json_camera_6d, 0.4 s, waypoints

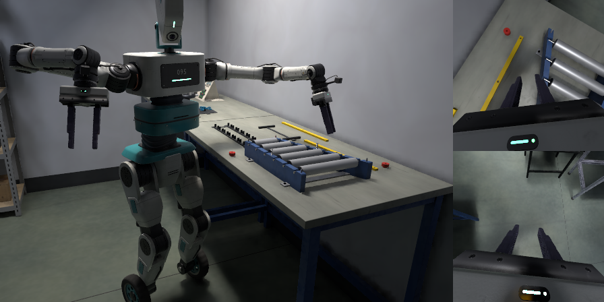R -413 -18 996, 1 99 -11, -98 -2 -21, 52. L 446 -87 1476, 27 96 4, -48 17 -86, 36. Base. Camera 523, 1 -95 -32
{"right": {"position": [-0.413, -0.018, 0.996], "rotation": [0.212, -0.110, -0.971, -0.977, -0.019, -0.211], "gripper": 0.052}, "left": {"position": [0.446, -0.087, 1.476], "rotation": [0.837, -0.208, -0.505, -0.478, 0.169, -0.862], "gripper": 0.036}, "base": [0.000, 0.000, 0.000]}

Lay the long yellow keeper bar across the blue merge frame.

{"right": {"position": [-0.413, -0.018, 0.996], "rotation": [0.212, -0.110, -0.971, -0.977, -0.019, -0.211], "gripper": 0.052}, "left": {"position": [0.496, -0.065, 1.567], "rotation": [0.554, -0.137, -0.821, -0.808, 0.150, -0.570], "gripper": 0.036}, "base": [0.000, 0.000, 0.000]}
